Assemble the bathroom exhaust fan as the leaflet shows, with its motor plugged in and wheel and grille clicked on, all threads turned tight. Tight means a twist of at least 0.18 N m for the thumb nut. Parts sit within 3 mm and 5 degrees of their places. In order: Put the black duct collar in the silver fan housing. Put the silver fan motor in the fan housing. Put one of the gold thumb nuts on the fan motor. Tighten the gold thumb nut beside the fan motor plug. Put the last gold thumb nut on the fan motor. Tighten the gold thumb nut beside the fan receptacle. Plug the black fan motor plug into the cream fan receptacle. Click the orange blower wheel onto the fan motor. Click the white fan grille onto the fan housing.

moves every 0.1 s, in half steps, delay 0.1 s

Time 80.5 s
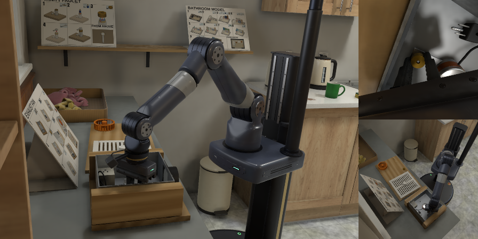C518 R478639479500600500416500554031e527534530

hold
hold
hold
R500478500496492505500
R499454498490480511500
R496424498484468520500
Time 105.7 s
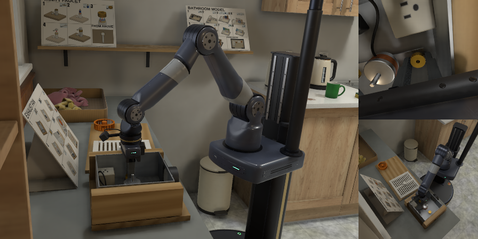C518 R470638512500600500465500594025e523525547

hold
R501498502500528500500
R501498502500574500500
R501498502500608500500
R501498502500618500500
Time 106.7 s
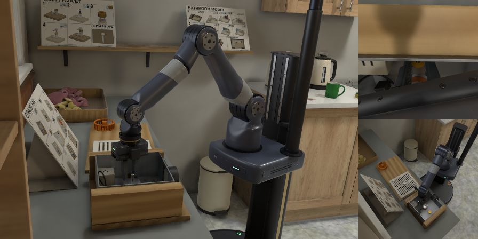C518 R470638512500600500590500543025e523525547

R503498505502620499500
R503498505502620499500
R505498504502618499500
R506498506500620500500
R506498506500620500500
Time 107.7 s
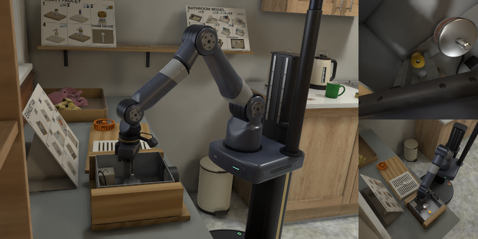C518 R469638512500600501478501402024e522525547

R507498500499622498500
R507498500499620498500
R507498500499618498500
R506498501499620498500
R504498500500622500500
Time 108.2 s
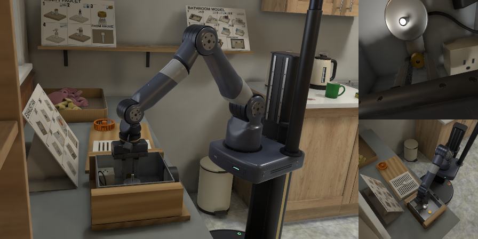C518 R469638512500600500403501477024e522525547

R504498500500620500500
R504498500500620500500
R504498500500594500500
R503498501500546500500
hold
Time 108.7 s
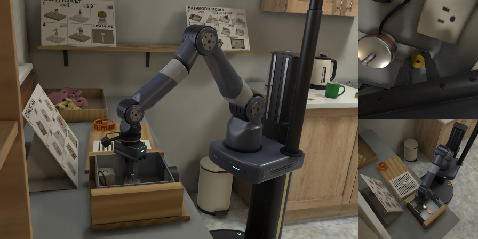C518 R470638512501600501427500569024e523525547

hold
hold
R503498501500500500510
R503498501500500500508
hold
hold
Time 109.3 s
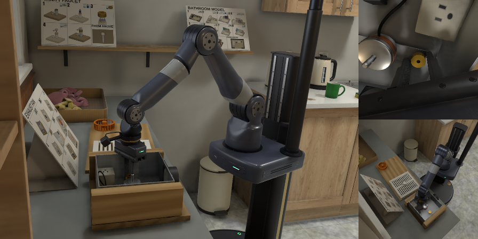C518 R470638512501600501428500569032e523525547

R501498502500472500500
R501498502498424501500
R500498500497392499500
R501498502500382500500
R501500502500378500500
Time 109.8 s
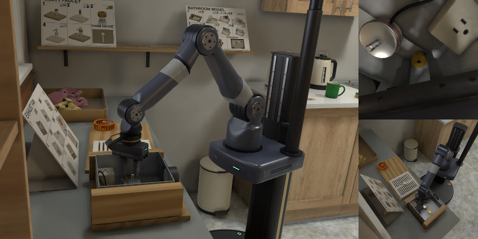C518 R470638512501600500404501529032e523525547

R501498502500380500500
R501498502500380500500
R501498502500382500500
R501500502500378500500
R501500502499380498500
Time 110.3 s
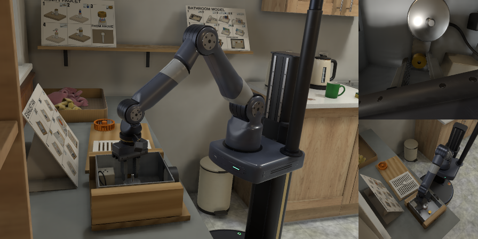C518 R470638512501600501441501419032e523525547

R501498502499378498500
R501498502500378500500
R501498502500380500500
R501498502500380500500
R501498502500380500500
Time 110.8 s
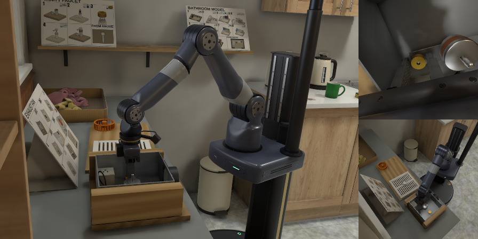C518 R470638512501600501537500407032e523525547

R501498502500380500500
R501498502500380500500
R501498502499380498500
R501500502499380498500
R501500502498380501500
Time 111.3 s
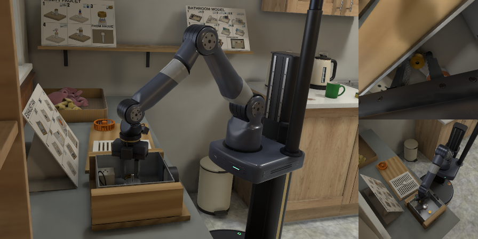C518 R470638512501600501600499493032e523525547

R501498502498382501500
R501498502500382500500
R501498502500378500500
R500498500500380500500
R500498500500378500500
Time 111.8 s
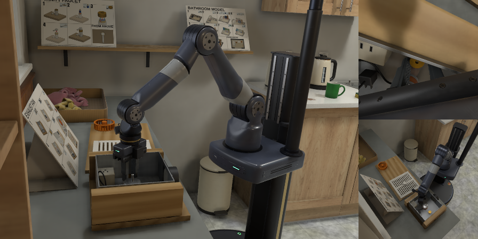C518 R470638512501600501550499587032e523525547

R501500502500378500500
R501498502498406501468
R501498502498456501500
hold
hold
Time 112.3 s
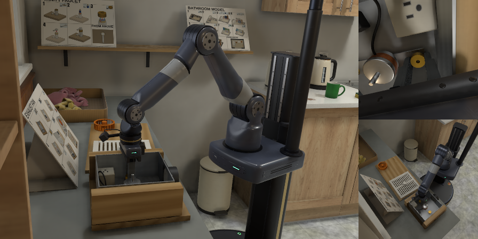C518 R470638512500600500465500594025e523525547

R501500502500528500500
R501500502500574500500
R501500502500608500500
R501500502500618500500
R501500502500622500500
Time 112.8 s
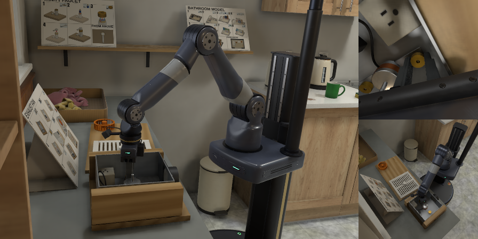C518 R470638512500600500511500599025e523525547

R502500503500620500500
R502500503500620500500
R502500503500618500500
R503500505500622500500
R503500505500622500500
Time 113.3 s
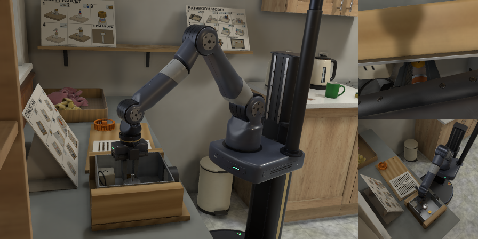C518 R469638512500600500594499534025e523525547

R505500504500622500500
R505500504502622499500
R505500504502620499500
R505500504500620500500
R507500503500620500500
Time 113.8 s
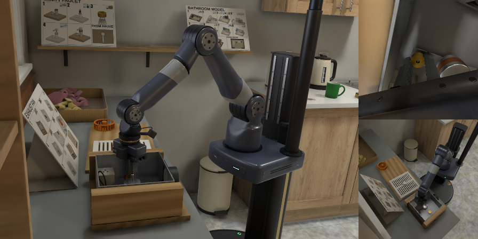C518 R469638512500600501571500429025e522525547

R507500503499620498500
R507500503501622497500
R507500503501622497500
R507500503499620498500
R506500501499618498500
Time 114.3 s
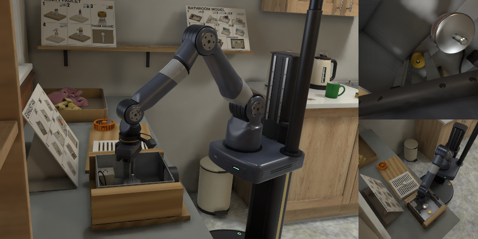C518 R469638512500600500457501410024e522525547

R506500501499622498500
R506500501500620500500
R506500501500620500500
R506500501500618500500
R504500500500620500500
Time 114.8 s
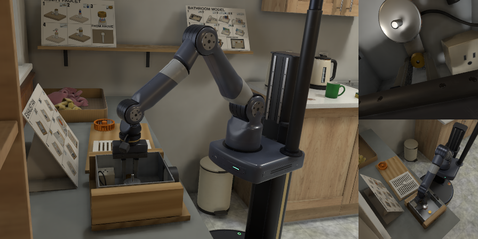C518 R469639512500600500401500489024e522525547

R504500500500620500500
R504500500500592500500
R503498501500548500500
hold
hold
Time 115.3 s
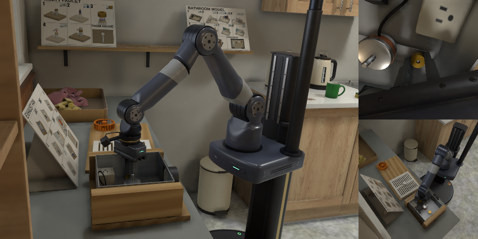C518 R470639512501600500427500569024e522525547

R503498501500500500510
R503498501500500500508
hold
hold
R501498502500492500500
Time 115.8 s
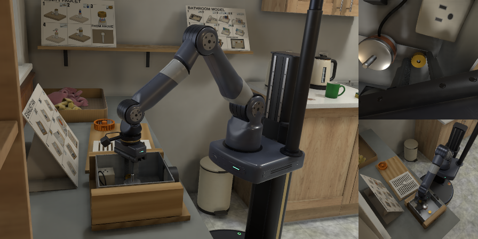C518 R470639512501600501428500569032e523525547

R501500502500454500500
R501500502500412500500
R501498502499392498500
R501498502499388498500
R501498502498388501500
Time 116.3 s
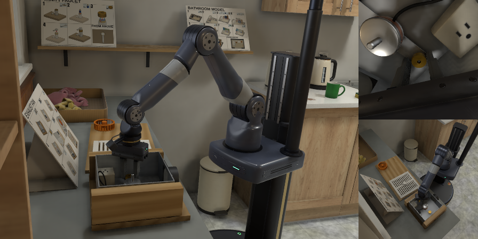C518 R470639512501600501403501523032e522525547

R501498502498390501500
R501498502500388500500
R501500502500388500500
R501500502499388498500
R501498502499388498500
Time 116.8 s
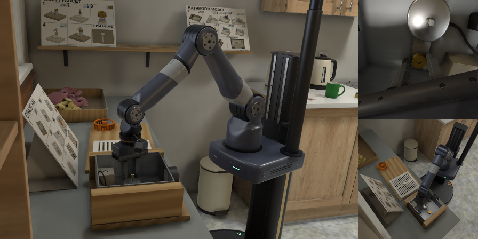C518 R470639512501600500432501427032e523525547

R501498502500390500500
R501498502500388500500
R501498502500386500500
R501498502500388500500
R501498502500390500500
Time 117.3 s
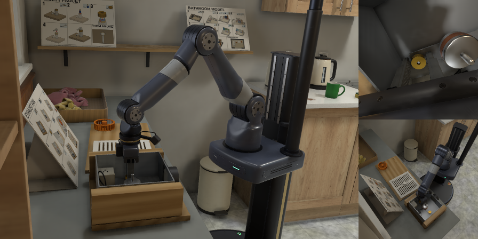C518 R470639512501600501529500404032e522525547

R501500502500388500500
R501500502500388500500
R501498502499388498500
R501498502499388498500
R501498502498390501500
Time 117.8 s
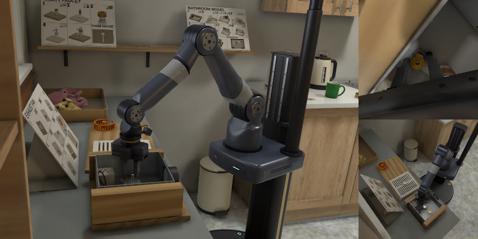C518 R470639512501600501597499477032e522525547

R500498500498388501500
R500498500500388500500
R501500502500388500500
R501498502500388500500
R501498502500390500500
